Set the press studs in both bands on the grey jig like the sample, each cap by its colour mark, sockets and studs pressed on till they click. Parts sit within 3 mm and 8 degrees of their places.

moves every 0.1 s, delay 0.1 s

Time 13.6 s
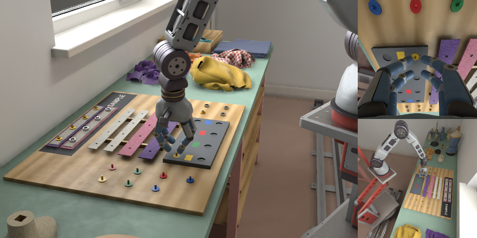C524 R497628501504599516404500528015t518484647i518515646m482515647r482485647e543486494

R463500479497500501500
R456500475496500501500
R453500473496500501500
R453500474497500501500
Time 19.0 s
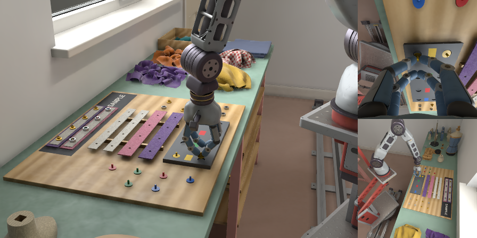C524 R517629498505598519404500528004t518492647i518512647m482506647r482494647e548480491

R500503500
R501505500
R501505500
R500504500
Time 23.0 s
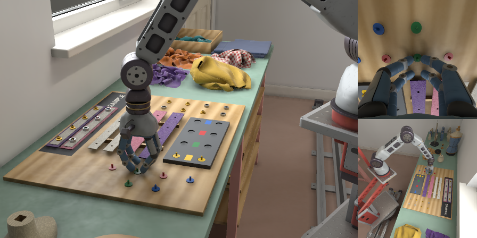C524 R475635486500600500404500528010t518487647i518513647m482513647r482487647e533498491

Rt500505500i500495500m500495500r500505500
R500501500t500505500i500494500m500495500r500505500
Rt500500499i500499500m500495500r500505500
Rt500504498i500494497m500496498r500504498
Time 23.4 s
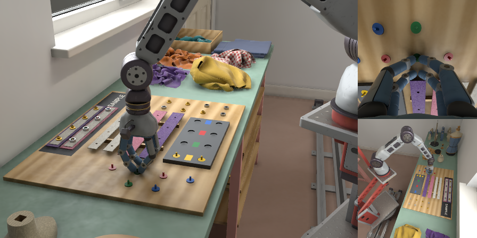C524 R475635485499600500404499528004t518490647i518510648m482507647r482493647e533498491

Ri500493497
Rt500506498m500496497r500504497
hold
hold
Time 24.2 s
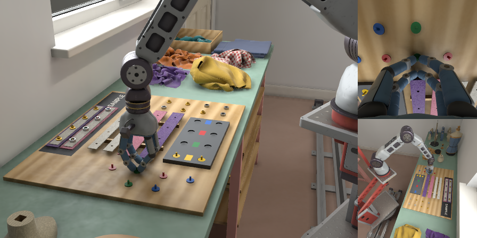C524 R475634486500600500404500528004t518491647i518511648m482506646r482494646e534496491

R509482506503500499500
R519483512503500499500
R530488521503500499500
R538496526503500499500
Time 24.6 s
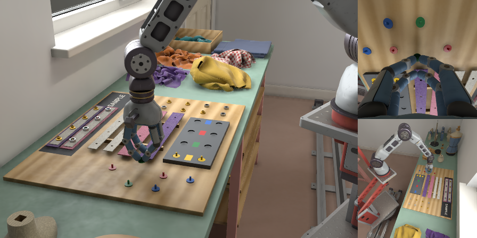C524 R481626489501600505404500528004t518491647i518511648m482506646r482494646e540489492

R542500528503500499500
R543500528503500499500
R542500528503500499500
R541500528504500498500
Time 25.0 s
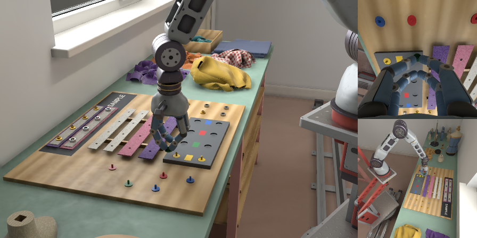C524 R499626502502600509404499528004t518491647i518511648m482506646r482494646e547481498

R540500527504500498500
R538500526503500499500
R532502521503500499500
R525505516503500499500
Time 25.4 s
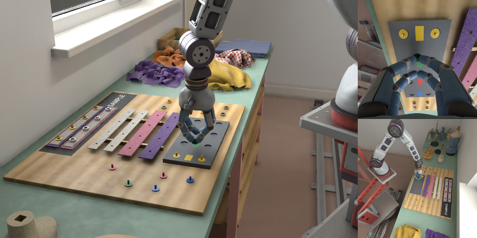C524 R517626514503599514404500528004t518491647i518511648m482506646r482494646e552477503

R514508509503500499500
R505509503503500499500
R501506500
hold
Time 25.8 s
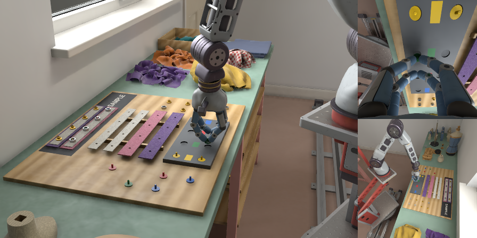C524 R522629517505598518404500528004t518491647i518511648m482506646r482494646e550479504

hold
hold
R500503501
R500505501
R499506500
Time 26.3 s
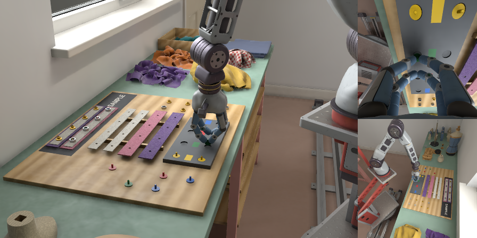C524 R522630518505598518404500528004t518491647i518511648m482506646r482494646e549479504

R499504499
R499503498
R500501497t500504499m500496499r500504499
R500501498t500502499i500495497m500499499r500501499
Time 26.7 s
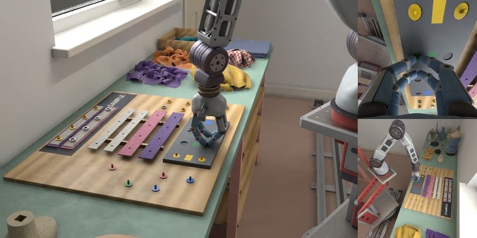C524 R522632517505598518404500528004t518491647i518511648m482506646r482494646e548481504

R500501500t500497499i500500498m500505500r500495500
Rt500494500i500504499m500508501r500492501
Rt500493500i500505500m500508501r500492501
hold
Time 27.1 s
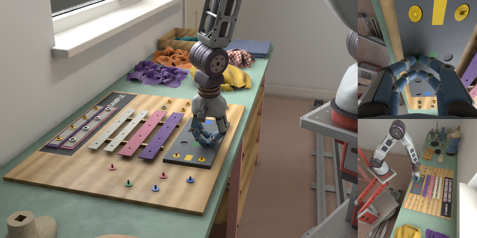C524 R522632517505598518404500528009t518487646i518512646m482511646r482489646e548481504

Rt500498500
hold
R500497500
R499493500
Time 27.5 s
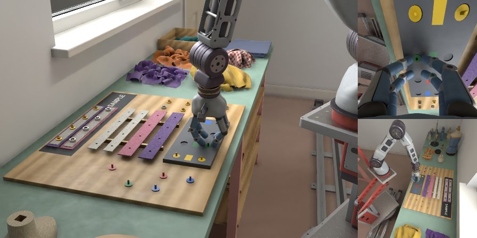C524 R522632517505598518404500528015t518484647i518515647m482515647r482485647e548480503

R497491498
R494491494498500500500
R487494488497500501500
R479497482497500501500
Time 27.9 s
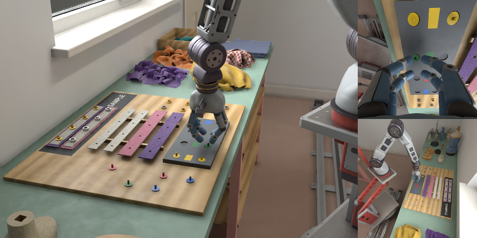C524 R518628514504599516404499528016t518484647i518515647m482515647r482485647e550478502

R472499475498500500500
R466499470498500500500
R464500468497500501500
R464501468497500501500
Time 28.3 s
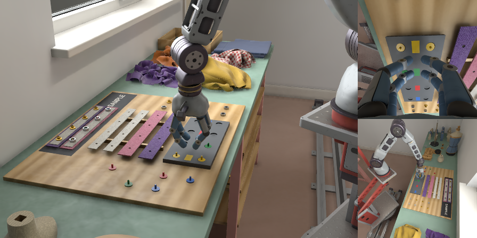C524 R504628501504599512404500528016t518484647i518515647m482515647r482485647e546482496

R464500468497500501500
R464500467497500501500
R464500468497500501500
R464501468497500501500
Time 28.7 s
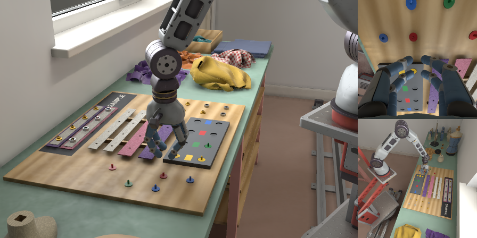C524 R489628487503600508404500528016t518484647i518515647m482515647r482485647e541488489

R465500469497500502500
R467500471497500502500
R473502476497500501500
R479504481497500501500
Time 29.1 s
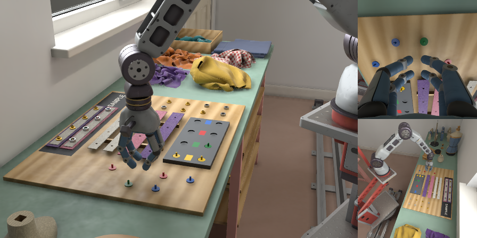C524 R475628474501600504404500528016t518484647i518515647m482515647r482485647e536495483

R487506489497500501500
R494507495497500501500
R498505499
hold
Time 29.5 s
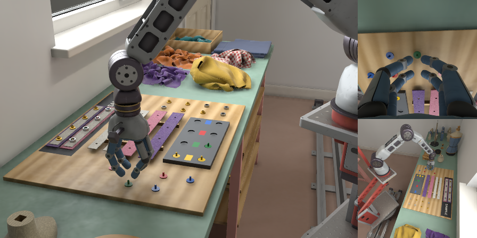C524 R471631471500600500404500528016t518484647i518515647m482515647r482485647e534498482

hold
hold
R500506500
R500512500
R501512500
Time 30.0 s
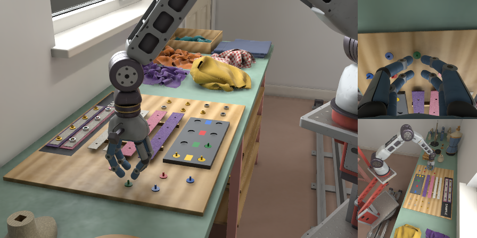C524 R471632471500600500404500528016t518484647i518515647m482515647r482485647e532500482

R501507500t500502500i500498500m500498500r500502500
R500505500t500505500i500495500m500495500r500505500
Rt500505500i500495500m500495500r500505500
Rt500505500i500494500m500495500r500505500
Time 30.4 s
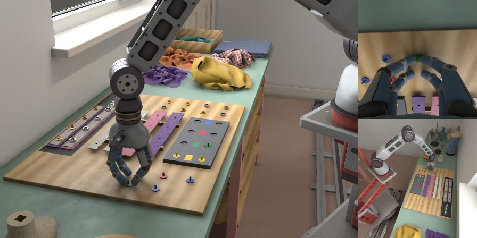C524 R471636471500600500404500528010t518487647i518513647m482513647r482487647e532501482

R500500500t500505500i500494500m500495500r500505500
Rt500503500i500494500m500495500r500505500
Rt500500499i500499500m500495500r500505500
Rt500504498i500493497m500496498r500504498
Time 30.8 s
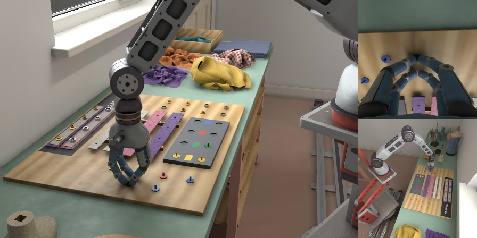C524 R471635471500600500404500528004t518490647i518510648m482507647r482493647e532501482

Rt500505498r500504497
Rm500496497r500504497
Rt500506498i500493497
hold
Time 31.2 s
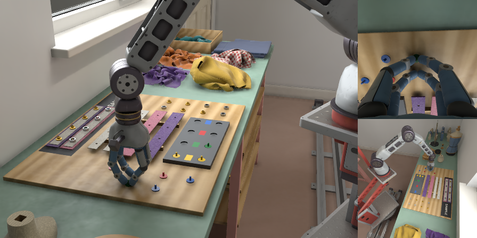C524 R471635471500600500404500528004t518490647i518510647m482506646r482494646e532501482

R500498500
R500494500
R500489500501500500500
R501486501502500499500
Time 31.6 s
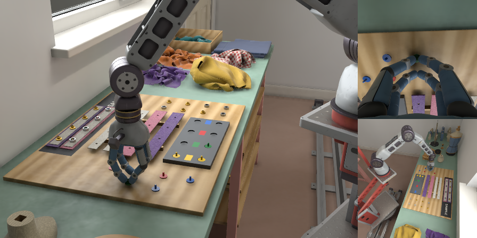C524 R471632471500600501404500528004t518490647i518510648m482506646r482494646e533499482

R506483508503500499500
R511482517503500499500
R518488527503500499500
R523495535503500499500
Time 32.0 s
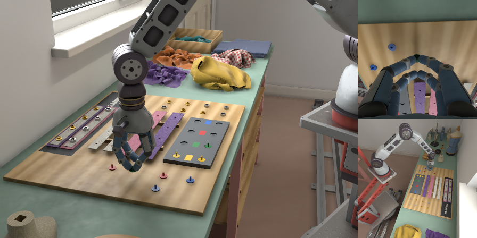C524 R476626478501600505404500528004t518490647i518510648m482506646r482494646e537493485

R525499538
R526500539502500499500
R526500539503500499500
R526500538503500499500
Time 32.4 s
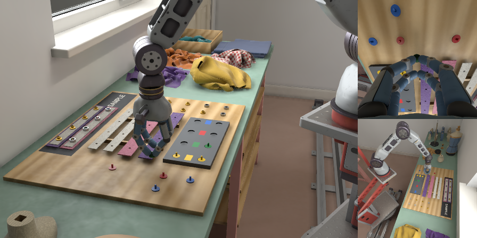C524 R488626497502600509404500528004t518490647i518510648m482506646r482494646e541487494

R526500538503500499500
R525500538503500499500
R525500537503500499500
R524500535504500499500
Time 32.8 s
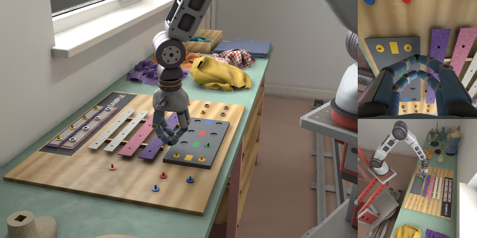C524 R500626514503599513404500528004t518490647i518510648m482506646r482494646e545483502

R519502529504500499500
R514506521503500499500
R508508512503500499500
R504508505503500499500
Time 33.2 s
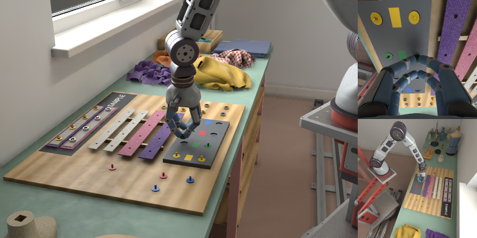C524 R505628522504598517404499528004t518490647i518510648m482506646r482494646e546483507

R501505501
R500502500
hold
hold
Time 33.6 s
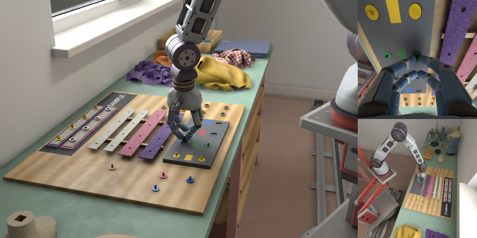C524 R505630522505598519404500528004t518490647i518510648m482506646r482494646e545484506

R499502499
R499505499
R499506499
R500504499
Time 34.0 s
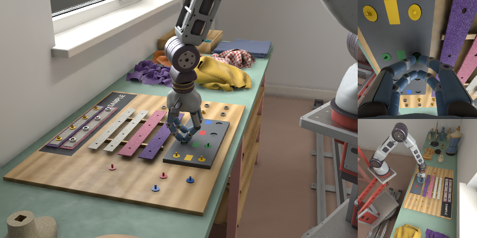C524 R505631522505598519404500528004t518490647i518510648m482506646r482494646e544485506

R499502498
R499501497
Rt500502499i500495498m500499500r500501500
R500501500t500497499i500501498m500505500r500495500
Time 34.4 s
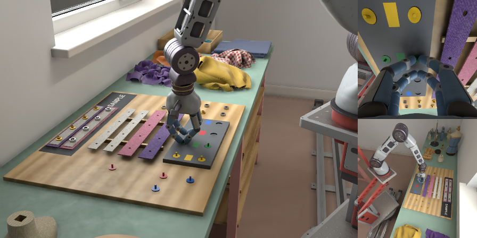C524 R504632521505598519404500528004t518490647i518510648m482507646r482493646e543486506

Rt500494500i500505499m500508501r500491501
R500501500t500494500i500506499m500508500
hold
Rt500499500m500503500
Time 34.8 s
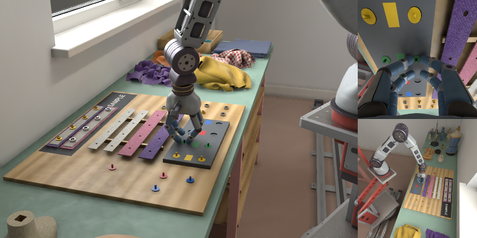C524 R504632521505598519404500528015t518485646i518515646m482515646r482485647e543486506

R500499500
R500497500
R500494500
R499491498499500500500
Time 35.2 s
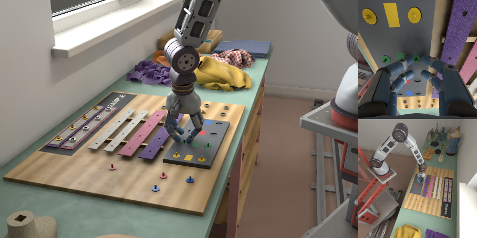C524 R504630521505598518404499528015t518485646i518516646m482515646r482485647e544485506

R498491494497500500500
R496494485496500501500
R493496476496500501500
R490498467497500501500
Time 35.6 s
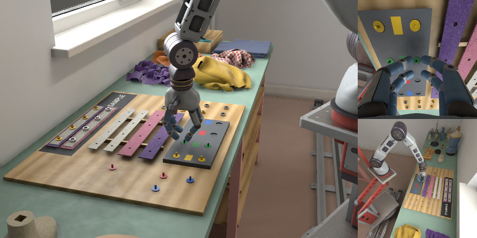C524 R502628513504599513404500528015t518485646i518516646m482515646r482485647e545483503

R487500460497500501500
R486501457496500501500
R487500458496500501500
R487499460496500501500
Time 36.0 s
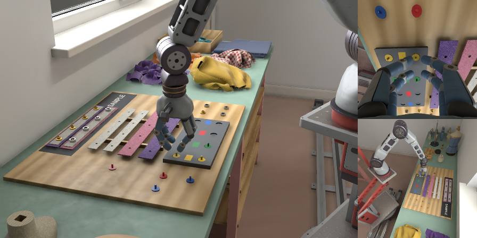C524 R496628494502600508404500528015t518485646i518516646m482515646r482485647e544484494

R489501462496500501500
R490503468496500501500
R492504475496500501500
R495505486496500501500
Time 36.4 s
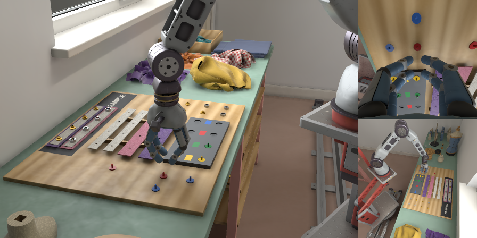C524 R492629481501600503404500528015t518485646i518516646m482515646r482485647e542487487

R498506494497500501500
R500505499498500501500
hold
R500500501
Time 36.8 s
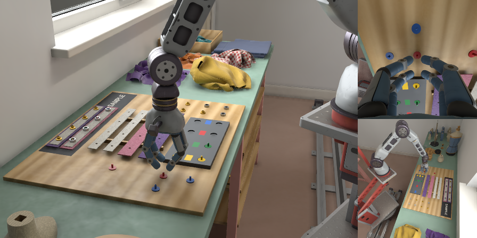C524 R492631481500600500404500528015t518485646i518516646m482515646r482485647e541488487

hold
R500501500
R500507500
R500512500
R500511500
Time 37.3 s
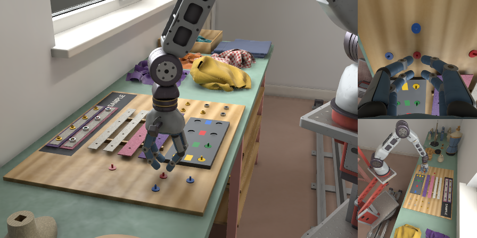C524 R492633481500600500404500528015t518485646i518516646m482515646r482485647e540489487

R500507500t500501500i500499500m500499500r500502499
R500504500t500505500i500496500m500496500r500506499
R500502500r500505500
R500501500t500505500i500496500m500496500r500504500
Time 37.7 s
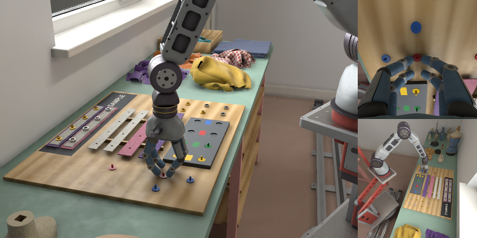C524 R492635481500600500404500528011t518487646i518514646m482514646r482488646e539491487

Rt500505500i500496500m500496500r500504500
Rt500505500i500496500m500496500r500505500
Rt501500500i500501500m500496500
Rt500499500m500495500r500504500
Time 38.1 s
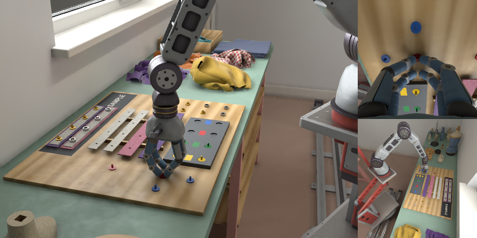C524 R492635481500600500404500528005t518492647i518512647m482509646r482493647e539491487

hold
Rt500505499i500493498m500496498r500505498
hold
hold
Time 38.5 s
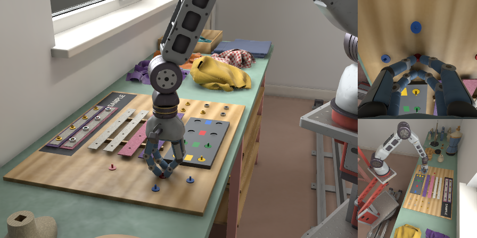C524 R492635481500600500404500528004t518492647i518512647m482507646r482494647e539491487

R500497500t500504498
R500494500
R500489500501500500500t500504498m500496498r500505498
R501485502502500499500
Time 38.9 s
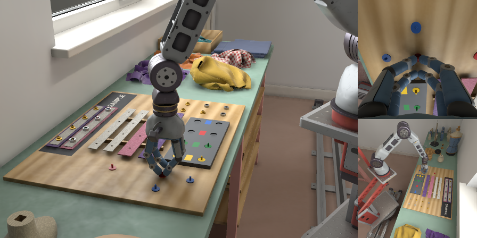C524 R492633481500600501404500528002t519493647i518511647m482507646r482494646e540489487

R503482510503500499500
R506483520503500499500
R510489532503500499500
R512496541503500499500
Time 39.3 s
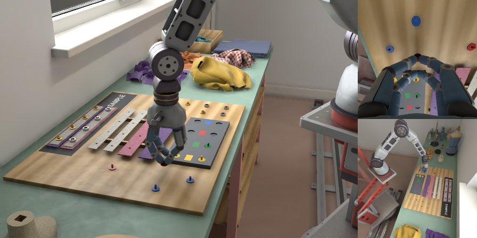C524 R495626489501600505404500527002t519493647i518511647m482507646r482495646e544484491

R514499545
R514499546503500499500
R514500546503500499500
R514501545503500499500
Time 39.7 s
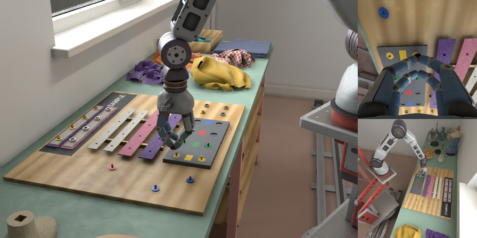C524 R501626509503600508404500528002t519493647i518511647m482507646r482495646e547482502

R514500546503500499500
R514500545503500499500
R514500544503500499500
R512500541504500499500
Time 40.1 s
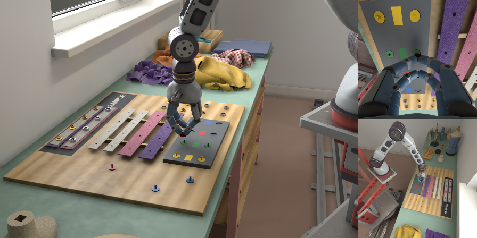C524 R506626527504599512404500528002t519493647i518511647m482507646r482495646e549481513

R510502534
R508505526503500499500
R504508515504500499500
R501509505
